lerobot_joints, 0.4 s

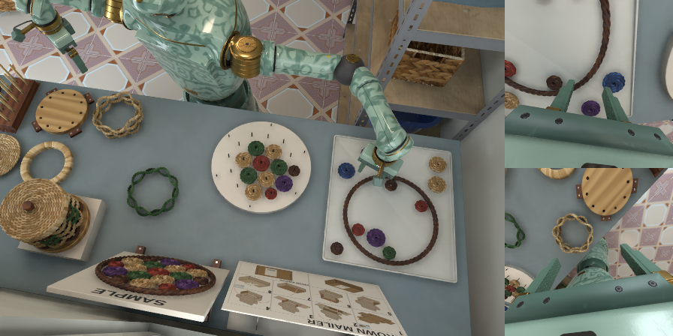R joints 147 51 -85 118 -102 136 -137, 396 -210 281, 1 0 -100, -33 -95 -1, 110. L joints 112 114 -82 77 131 -126 1, 243 731 87, 0 -1 -100, -10 -99 1, 51. Torso joints 151. Base. Camera 798 621 1140, -35 -20 -92, -46 89 -1
{"right_j1.pos": 147.4, "right_j2.pos": 50.8, "right_j3.pos": -85.2, "right_j4.pos": 118.4, "right_j5.pos": -101.8, "right_j6.pos": 136.0, "right_j7.pos": -137.2, "right_grip.pos": 100, "left_j1.pos": 112.4, "left_j2.pos": 113.8, "left_j3.pos": -82.3, "left_j4.pos": 77.2, "left_j5.pos": 130.9, "left_j6.pos": -125.8, "left_j7.pos": 1.4, "left_grip.pos": 47, "t1.pos": 151.3, "forward.pos": 0.0, "left.pos": 0.0, "turn_left.pos": 0.0}

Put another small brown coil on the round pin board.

{"right_j1.pos": 147.4, "right_j2.pos": 50.8, "right_j3.pos": -85.3, "right_j4.pos": 118.4, "right_j5.pos": -101.8, "right_j6.pos": 136.1, "right_j7.pos": -137.2, "right_grip.pos": 100, "left_j1.pos": 116.3, "left_j2.pos": 104.4, "left_j3.pos": -86.8, "left_j4.pos": 48.5, "left_j5.pos": 121.8, "left_j6.pos": -119.4, "left_j7.pos": -8.9, "left_grip.pos": 47, "t1.pos": 151.1, "forward.pos": -0.1, "left.pos": -0.1, "turn_left.pos": 0.0}
